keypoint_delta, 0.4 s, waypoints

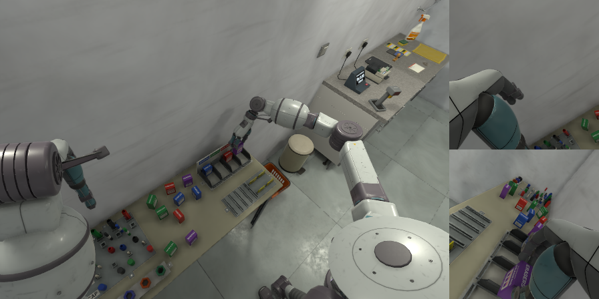R 170 1020 798, -2 100 -2, -75 -3 -66, 47, tips 21 24 153, 34 91 154, 9 91 154. L -314 511 261, 0 100 0, 63 0 -78, 119, tips 21 14 152, 30 -130 154, 6 -130 154. Base. Camera 1197, 7 81 59, 100 -8 0

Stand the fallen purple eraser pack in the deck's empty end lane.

R510529537492499493513501511t500510499i500495499m500495499 L500501500499499500499499500 B500500500
